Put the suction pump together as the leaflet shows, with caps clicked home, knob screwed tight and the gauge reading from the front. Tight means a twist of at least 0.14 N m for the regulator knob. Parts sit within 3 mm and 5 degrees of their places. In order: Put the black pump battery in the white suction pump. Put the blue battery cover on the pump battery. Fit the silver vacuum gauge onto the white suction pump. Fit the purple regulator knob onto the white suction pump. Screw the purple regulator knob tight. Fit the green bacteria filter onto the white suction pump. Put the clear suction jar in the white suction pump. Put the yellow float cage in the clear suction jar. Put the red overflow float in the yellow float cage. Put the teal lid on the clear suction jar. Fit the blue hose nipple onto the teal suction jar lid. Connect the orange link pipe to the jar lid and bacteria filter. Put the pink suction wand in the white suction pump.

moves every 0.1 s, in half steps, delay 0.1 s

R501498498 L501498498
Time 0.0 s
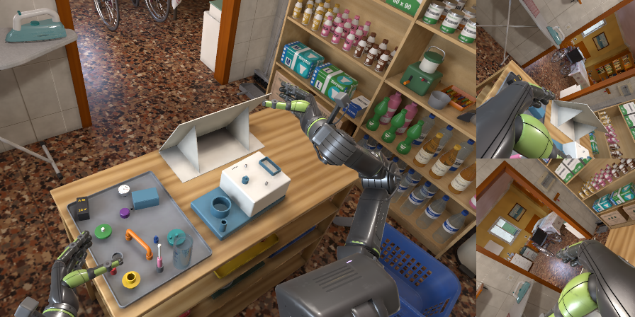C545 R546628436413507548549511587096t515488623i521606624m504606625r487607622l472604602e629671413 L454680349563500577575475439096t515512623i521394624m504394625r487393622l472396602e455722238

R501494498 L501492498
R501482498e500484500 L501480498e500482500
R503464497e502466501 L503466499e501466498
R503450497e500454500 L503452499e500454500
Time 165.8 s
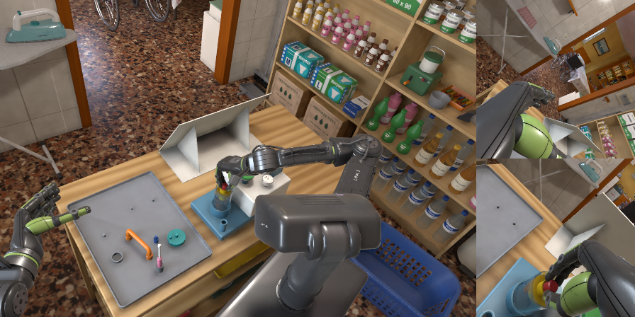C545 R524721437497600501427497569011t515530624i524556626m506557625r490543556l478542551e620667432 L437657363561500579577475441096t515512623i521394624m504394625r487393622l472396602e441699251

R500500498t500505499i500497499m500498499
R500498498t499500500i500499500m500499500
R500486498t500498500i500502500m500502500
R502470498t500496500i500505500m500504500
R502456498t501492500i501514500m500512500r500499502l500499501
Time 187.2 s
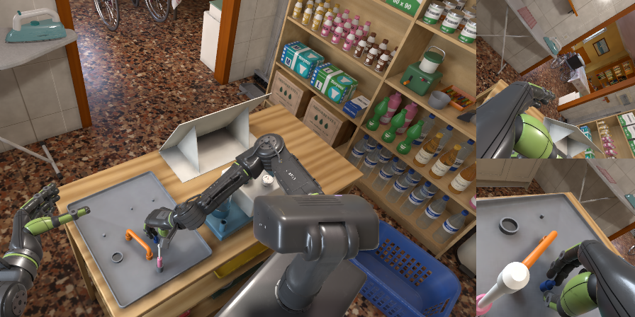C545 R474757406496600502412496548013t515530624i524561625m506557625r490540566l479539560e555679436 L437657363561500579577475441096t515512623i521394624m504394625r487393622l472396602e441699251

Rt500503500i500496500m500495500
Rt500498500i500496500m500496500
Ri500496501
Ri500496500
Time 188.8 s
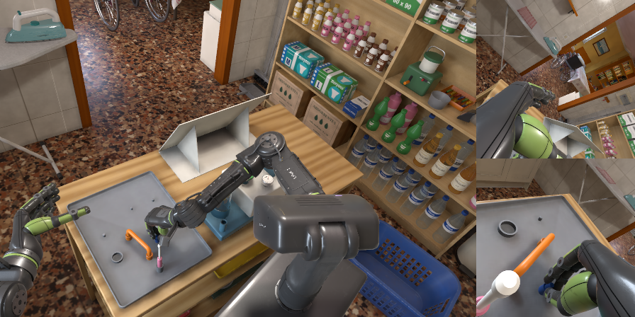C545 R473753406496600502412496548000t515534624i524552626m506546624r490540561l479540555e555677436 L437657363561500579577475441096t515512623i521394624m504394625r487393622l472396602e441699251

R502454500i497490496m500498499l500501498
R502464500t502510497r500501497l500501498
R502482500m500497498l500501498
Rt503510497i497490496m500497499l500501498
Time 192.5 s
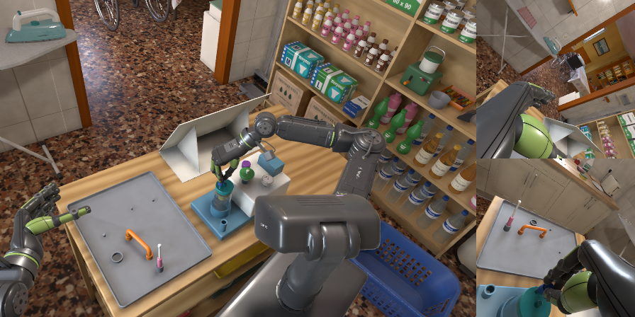C545 R520709434495600496404494472000t515534625i524551626m506543624r490542558l479541552e619661432 L437657363561500579577475441096t515512623i521394624m504394625r487393622l472396602e441699252

R501504494
R501506496
R502508498
R502508498
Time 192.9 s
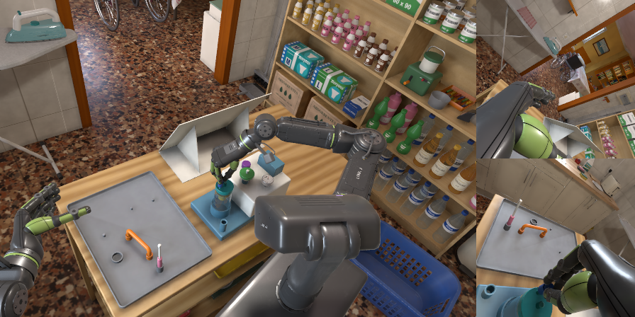C545 R520710434495600497404494471000t515534625i524551626m506543624r490542558l479541552e619661432 L437657363561500579577475441096t515512623i521394624m504394625r487393622l472396602e441699252

R502508498
R502508498
hold
hold
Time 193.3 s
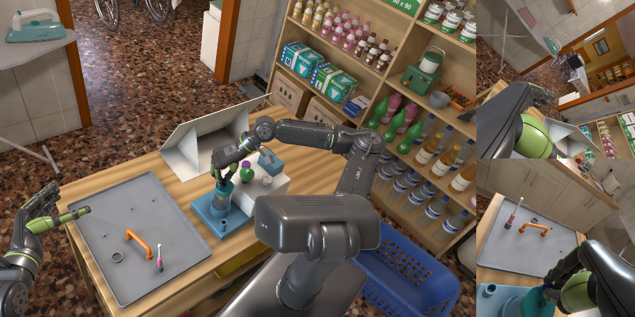C545 R520713434495600497404494471000t515534625i524551626m506543624r490542558l479541552e619662432 L437657363561500579577475441096t515512623i521394624m504394625r487393622l472396602e441699252

hold
R500502498
R500508498
R501514496
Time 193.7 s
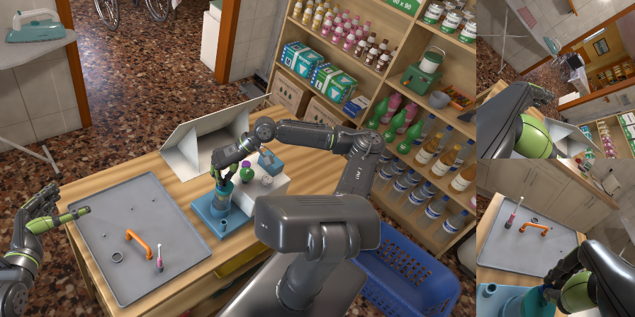C545 R520713434495600497404494472000t515534625i524551626m506543624r490542558l479541552e619662432 L437657363561500579577475441096t515512623i521394624m504394625r487393622l472396602e441699252

R503518496t503509497r500501499
R502522498t503511496i497491496m500499499l500501499
R504528499t503512496i497490496
R504530499t503514496i497489496r500501499
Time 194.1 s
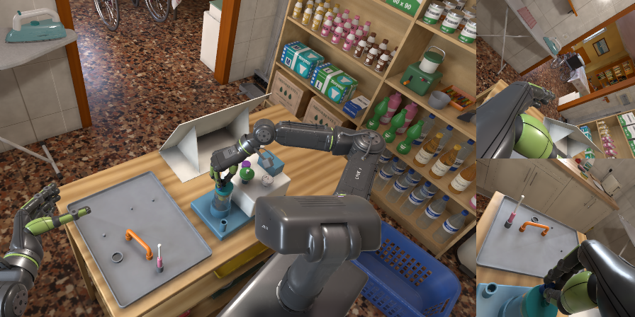C545 R520715433494600498404494472000t515534624i524551626m506542623r490543557l479541552e619662432 L437657363561500579577476441096t515512623i521394624m504394625r487393622l472396602e441699252

R504532499t501516496i497491497m500499500
Rt501513496i497492497m500500501r500500499
Rt500508498i498495498m500502502r500499501l500499501
R504532501r500499502l501499502
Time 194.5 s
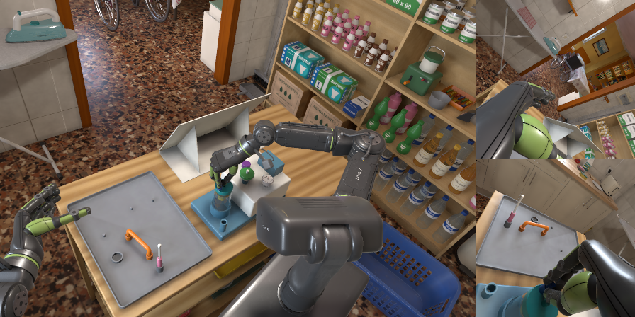C545 R519715433493600498404493472000t515534624i524550626m505541622r490543556l478542551e619662432 L437657363561500579577476441096t515512623i521394624m504394625r487393622l472396602e441699252

Rr500499503
hold
R506536501r500499502l500499502
R506538501
R506540501
hold
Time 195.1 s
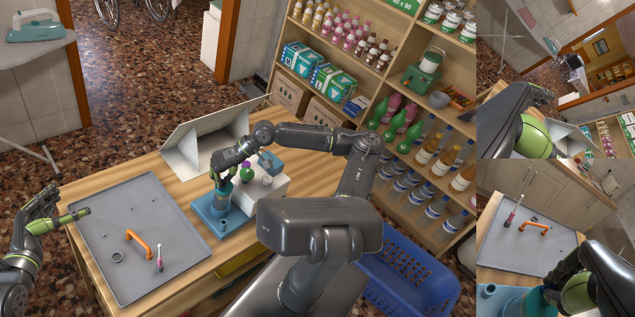C545 R519715433493600499404493472000t515533624i525549625m505540622r490541560l478540555e619662432 L437657362561499579577476441096t515512623i521394624m504394625r487393622l472396602e441699252

hold
R506528501
R506518501
R506508501
R506498501
